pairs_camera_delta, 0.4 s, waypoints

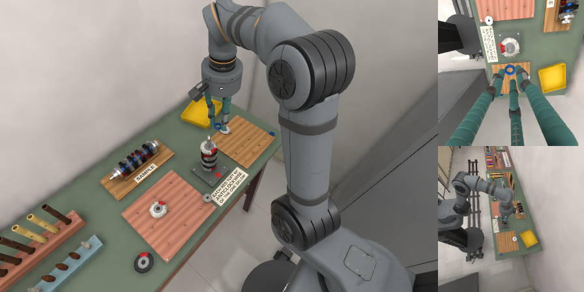R 3 -75 690, -2 59 80, -100 -5 1, 29. Base. Camera 726, 2 -60 -80

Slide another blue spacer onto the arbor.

position x=-27 y=+19 z=-22 rotation rx=-0.4 ry=+0.0 rz=+0.0 grip=-5 | base forward=+0 left=+0 turn_left=+0.0
